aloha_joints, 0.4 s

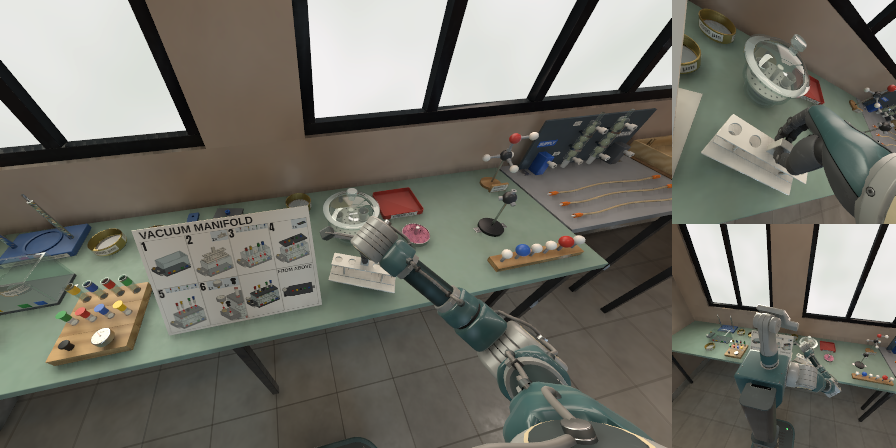R joints 25 35 -33 113 12 -93 60, 530 -190 130, -1 0 -100, 91 -41 -1, 9, tips 15 35 124, 24 59 125, 6 59 125, -9 40 60, -21 40 54. Torso joints 780. Base. Head -12 46. Camera 132 -21 703, 68 -14 -72, -21 -98 0
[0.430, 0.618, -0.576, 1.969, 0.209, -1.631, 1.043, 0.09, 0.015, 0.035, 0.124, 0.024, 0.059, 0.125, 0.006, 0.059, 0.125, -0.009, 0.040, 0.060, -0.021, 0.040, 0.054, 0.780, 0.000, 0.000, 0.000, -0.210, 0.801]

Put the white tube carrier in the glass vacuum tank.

[0.625, 0.602, -0.517, 2.080, 0.343, -1.902, 0.980, 0.00, 0.017, 0.051, 0.118, 0.022, 0.050, 0.122, 0.005, 0.051, 0.122, -0.010, 0.041, 0.057, -0.021, 0.040, 0.052, 0.781, 0.000, 0.000, 0.000, -0.210, 0.801]
